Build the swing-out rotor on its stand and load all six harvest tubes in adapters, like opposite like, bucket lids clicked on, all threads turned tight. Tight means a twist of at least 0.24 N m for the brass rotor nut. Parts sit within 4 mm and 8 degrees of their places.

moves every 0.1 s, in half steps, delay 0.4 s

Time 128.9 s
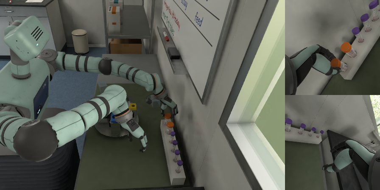C538 R502654369500600500575500433047t512509605i518569605m504569605e444594323 L542672429500600500402500520029t513483605i518441606m504443606e460633480

hold
hold
R522498496500504500500t500505500i500495500m500495500 L496472502
R551500491500510500500 L496446502
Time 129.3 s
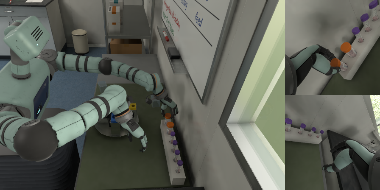C538 R502654369500600500575500433047t512509605i518569605m504569605e444594323 L542673429500600500402500520025t513480604i518442605m504442605e460633480

R573506489500514500500t500505500i500495500m500495500 L494424503
R590514484500516500500t500501500i500499500m500499500 L487410507500504500500
R598520483498516498500t500506499i500496499m500498499 L460420520498514500500e499468548
R600522483498516498500t500502500i500498500m500498500 L430440536498524500500e495484594
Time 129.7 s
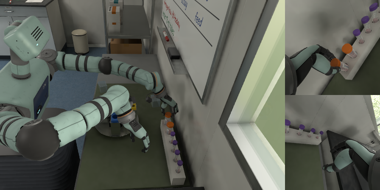C538 R506654368500600500573500432043t512511605i518567605m504567606e444594324 L542669429500600500402500520025t513480604i517442605m503443605e460632480

R594524487500516498500t500504500i500497500m500498500 L415454546500528500500
R586524488500516496500t501511498i500493499m500495499 L411462548500528502500
R563520488498512496500t500499500i500501500m499500500 L409466546500528502500
R537514491498508496500 L409470546502528502500
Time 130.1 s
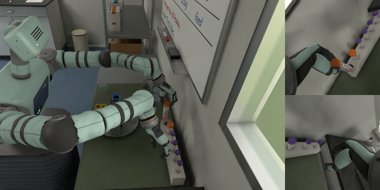C538 R527658364499600500564501423034t513516604i518562605m504564605e453599334 L536652431501600500404501527025t513480604i517442605m503443605e460624485

R516506496 L408470544502528502500
R506502497m500501500 L408472544500530504500
Rt500499500 L407478546500530504500
L409480548500528502500
